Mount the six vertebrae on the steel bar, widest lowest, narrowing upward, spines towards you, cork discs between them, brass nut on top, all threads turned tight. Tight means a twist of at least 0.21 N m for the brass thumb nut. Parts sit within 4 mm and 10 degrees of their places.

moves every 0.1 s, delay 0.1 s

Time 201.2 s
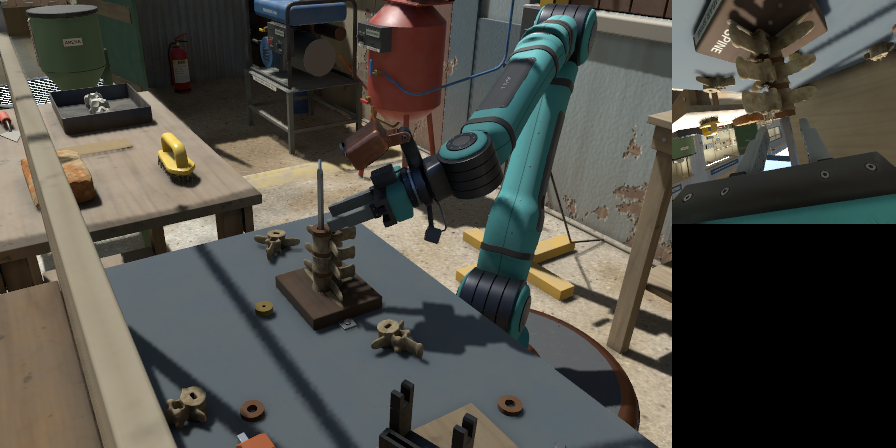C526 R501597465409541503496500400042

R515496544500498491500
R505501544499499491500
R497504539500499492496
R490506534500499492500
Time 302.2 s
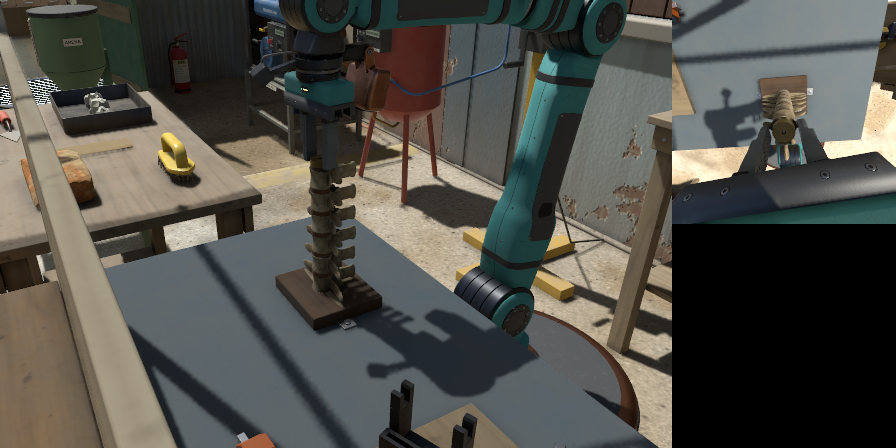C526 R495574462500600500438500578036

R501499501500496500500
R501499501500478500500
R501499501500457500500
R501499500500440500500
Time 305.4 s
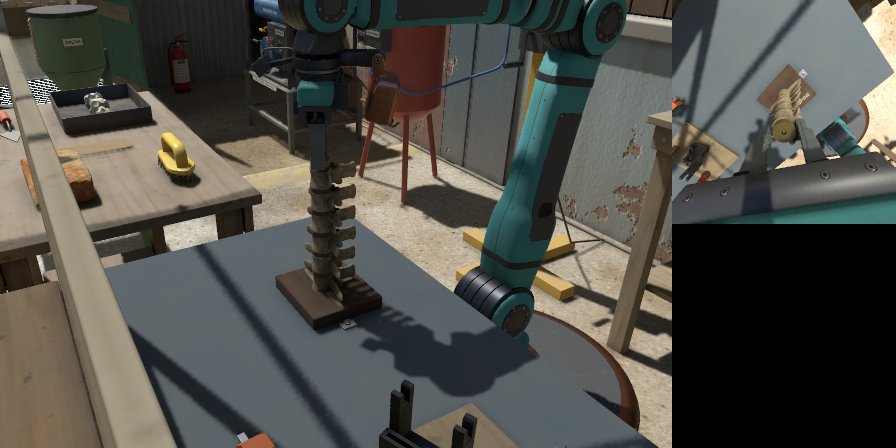C526 R495574462500600500487501599036

hold
hold
hold
hold
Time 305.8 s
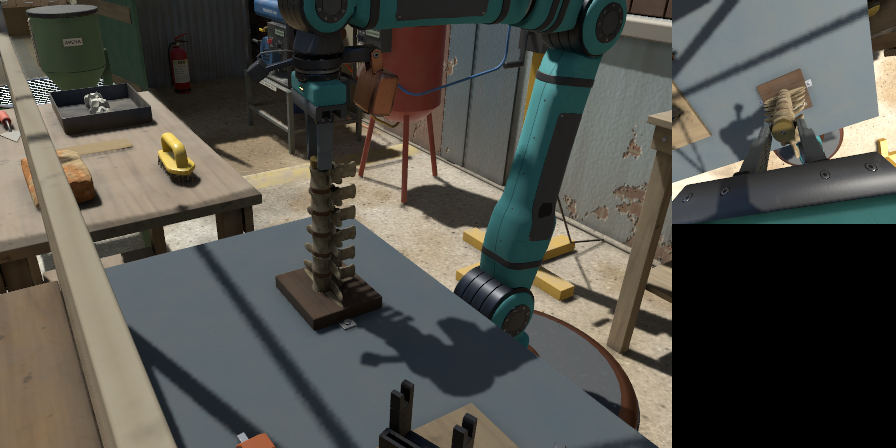C526 R495574463501600500464500593036

R501499500500500501464
hold
hold
R501499501500500500500
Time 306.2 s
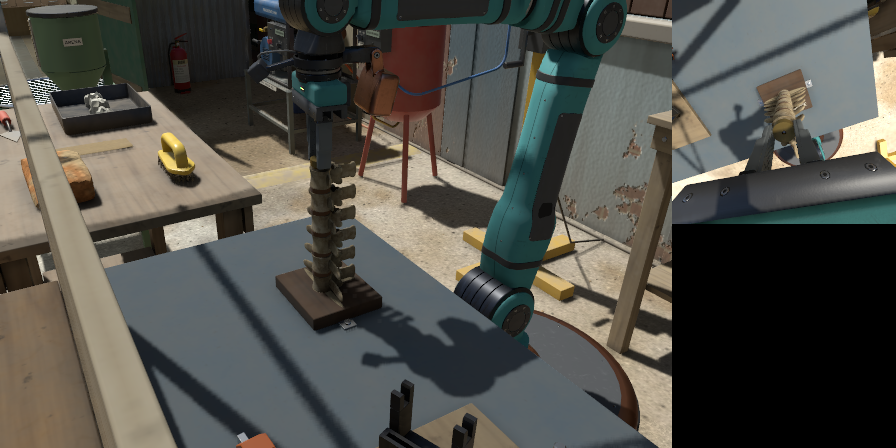C526 R495574462500600500463500593027

R501499501500504500500
R501499501500522500500
R501499501500544500500
R501499501500561500500
R501499501500569500500
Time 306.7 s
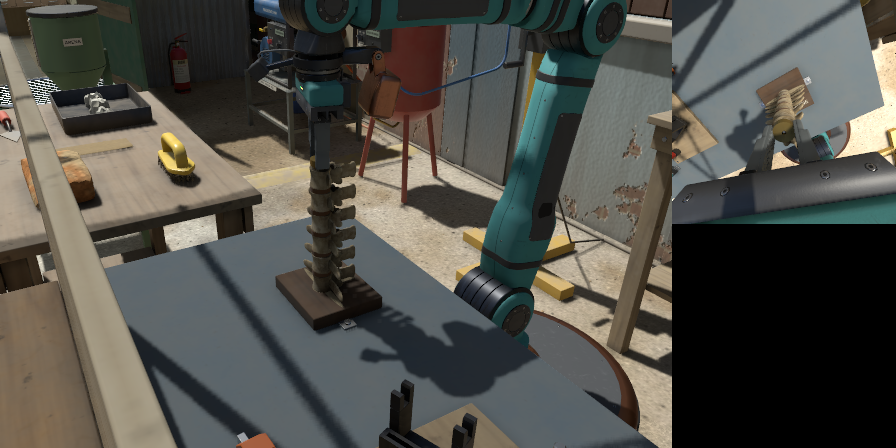C526 R495574462500600500491500600027

R501499501500572500500
R501499501500572500500
R501499501500572500500
R501499501500572500500
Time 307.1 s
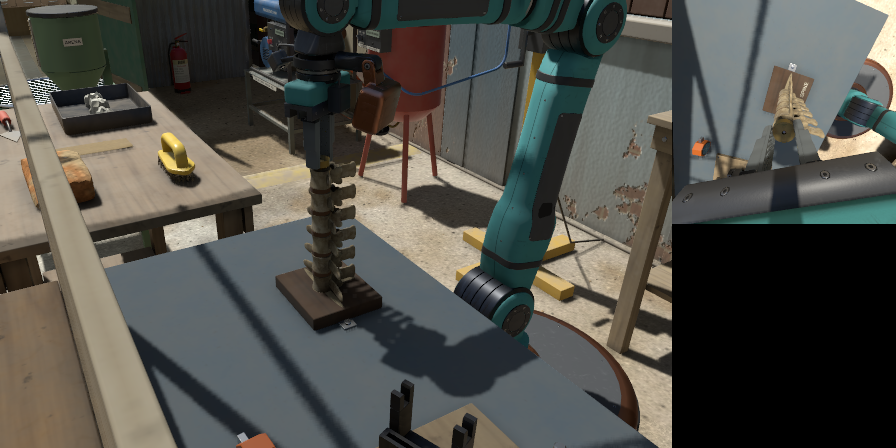C526 R495574462500600500566500575027

R501499500500573500500
R501499500500573500500
R500499500500573500500
R500499500500572500500
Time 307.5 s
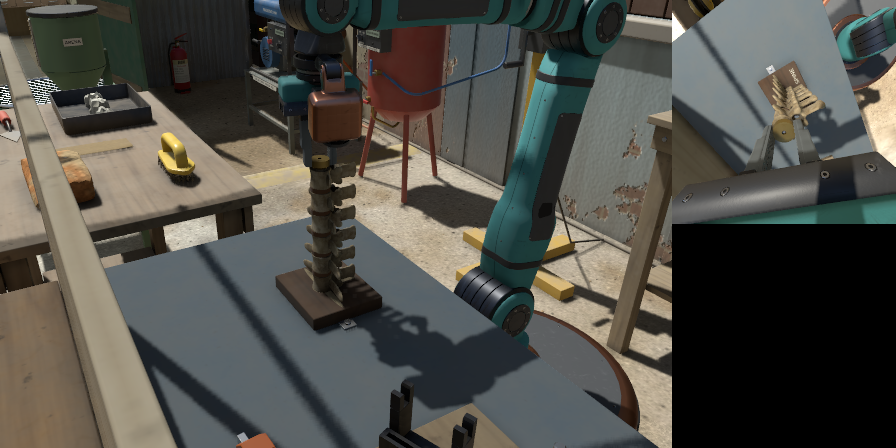C526 R495574463500600500600500503027

R500499500500572500500
R500499500500572500500
R500499500500572500500
R500499501500572500500
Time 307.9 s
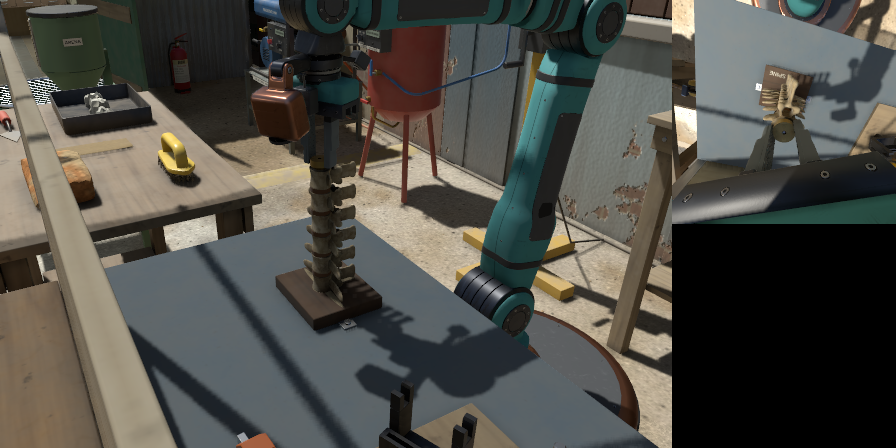C526 R495574462500600500571500430027

R500499501500573500500
R500499501500573501500
R500499501500573501500
R500499501500572501500
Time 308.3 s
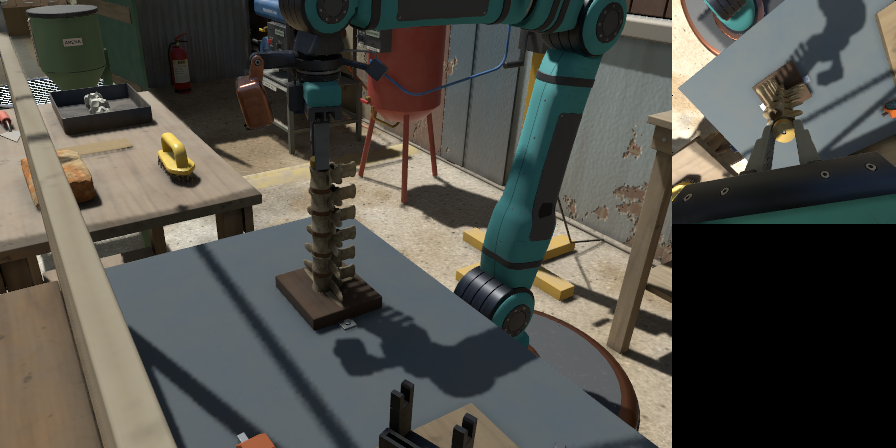C526 R495574462500600500497500400027

R500499501500572500500
R500499501500569500500
R500499501500550500500
R500499501500528500500
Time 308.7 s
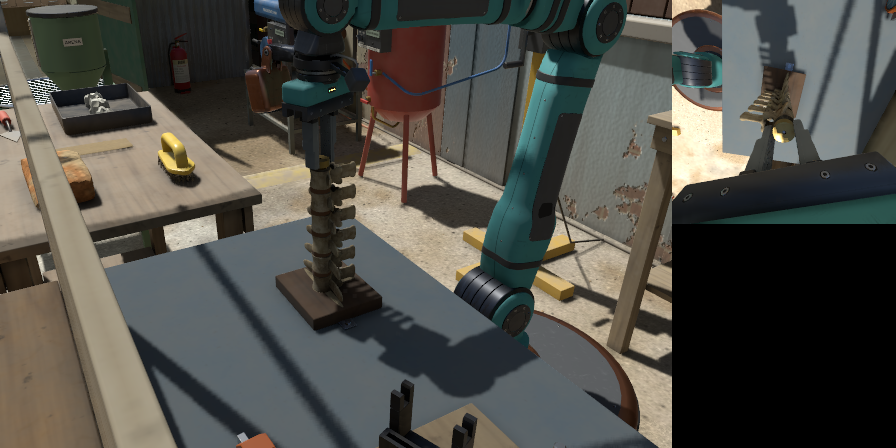C526 R495574462500600500427500432027

hold
hold
hold
hold
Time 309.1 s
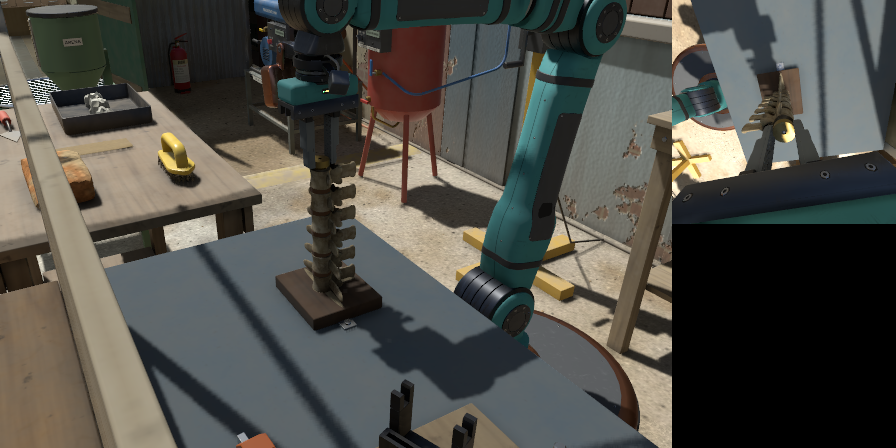C526 R495574462501600500417500444027

R500499501500519501500
R500499501500538501500
R500499501500554501500
R500499501500556501500
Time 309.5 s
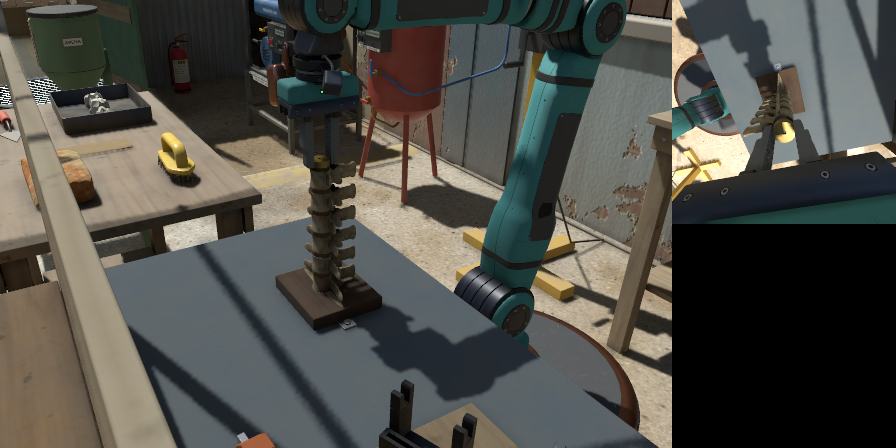C526 R495574462501600500406500466027

R500499501500542500500
hold
hold
hold
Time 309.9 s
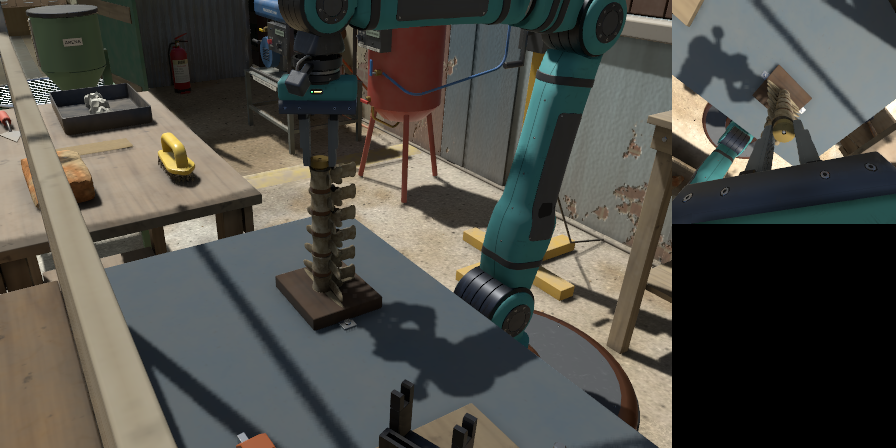C526 R495574462501600500400501509027

hold
hold
R500499501500521500500
R500499501501539500500
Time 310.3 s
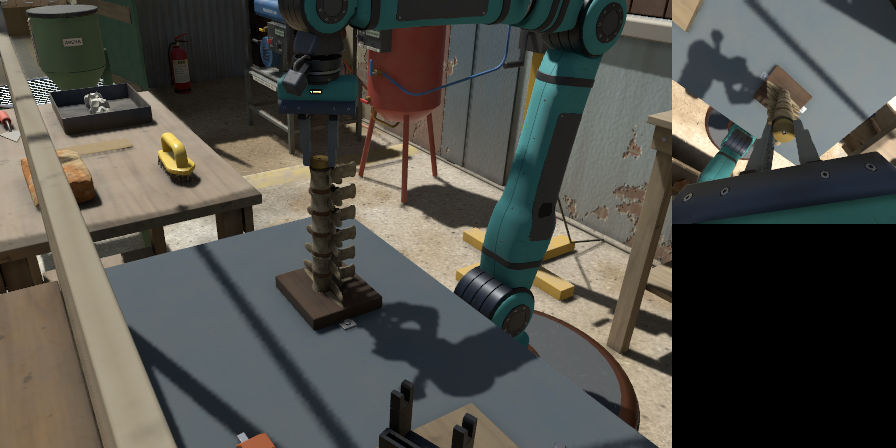C526 R495574462500600500401501511027

R500499501501538500500
hold
R501499501500509500500
hold
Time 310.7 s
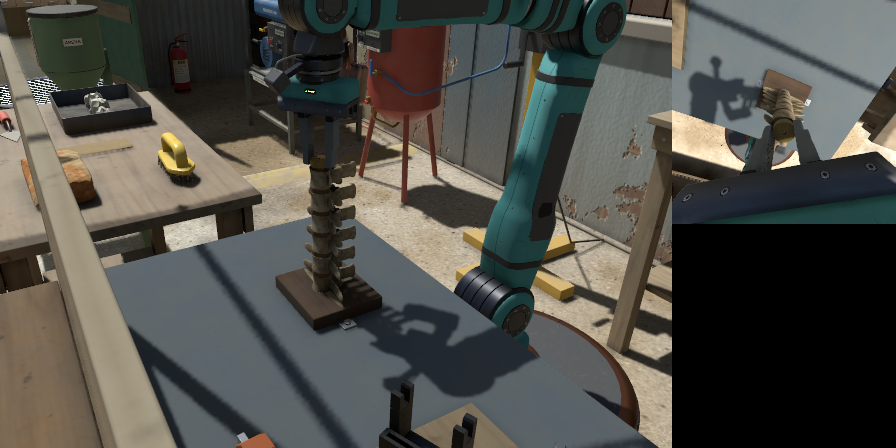C526 R495574462500600500411500546027

hold
hold
R501499501500521500500
R501499501500539500500
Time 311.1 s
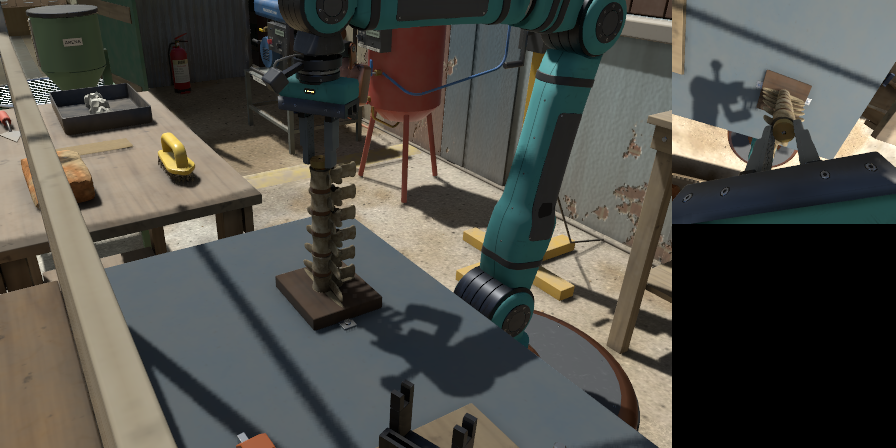C526 R495574462500600500412500547027

R501499501500539500500
hold
hold
hold
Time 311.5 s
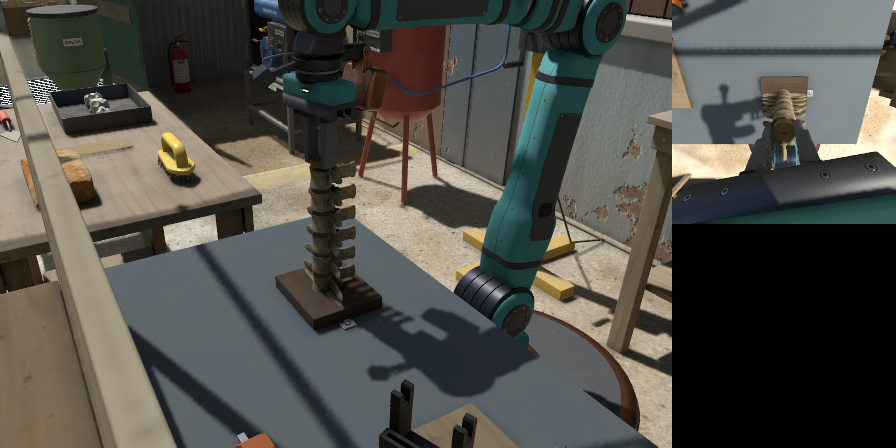C526 R495574462500600500435500576027

hold
hold
R501499501500500500510
R501499501500500500509
hold
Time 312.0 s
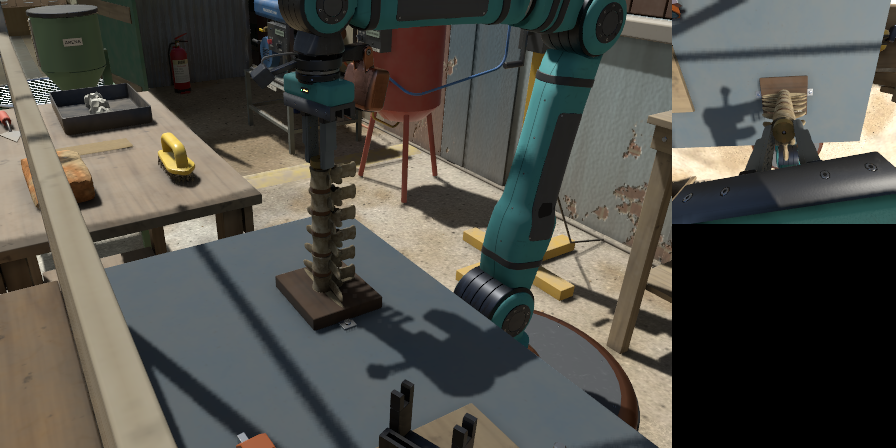C526 R495574462500600500436500577037

hold
R500499500500489500500
R501499501500468500500
R501499501500448500500
